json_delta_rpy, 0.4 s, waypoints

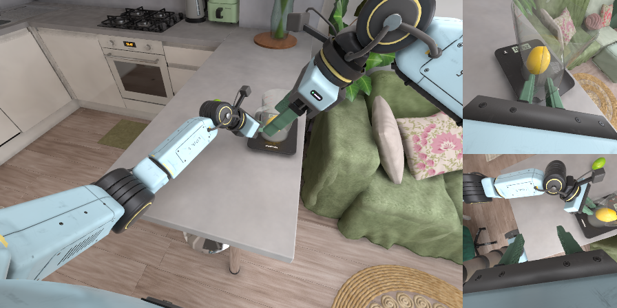R 440 32 288, 7 52 -85, 99 -13 0, 67. L 663 82 81, 64 -52 -57, -63 -78 1, 22. Camera 98 23 533, 66 19 -72, 28 -96 0

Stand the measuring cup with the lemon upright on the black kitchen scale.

{"right": {"position": {"x": -0.2, "y": -0.2, "z": 0.2}}, "left": {"position": {"x": -1.2, "y": -0.3, "z": 0.1}, "rotation": {"roll": 0.5, "pitch": 0.1, "yaw": 0.0}, "grip": 0.32}}
